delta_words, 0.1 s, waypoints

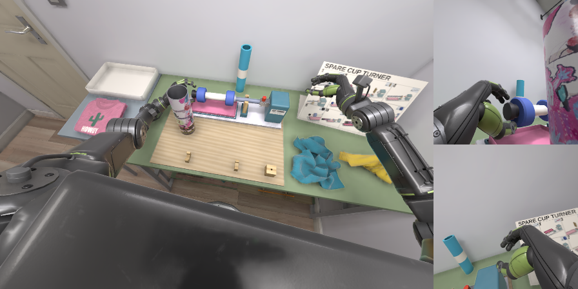R 349 408 458, -58 55 60, 61 -19 77, 29, tips 15 25 125, 24 68 126, 6 69 125, -10 41 66, -21 39 59. L -112 536 558, 96 26 14, -11 75 -65, 49, tips 14 -14 124, 24 -78 125, 6 -78 125, -10 -41 63, -22 -39 56. Base. Head 14 62. Camera 1399, 0 88 47, 100 0 0

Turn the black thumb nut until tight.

R right 0 tipaway 0 close 1t501500499m500500500l500500500 L down 2 tipnear 2 tipleft 1 open 1t500500500i500500500m500499499r500500501l500500502 B500500500 E498495
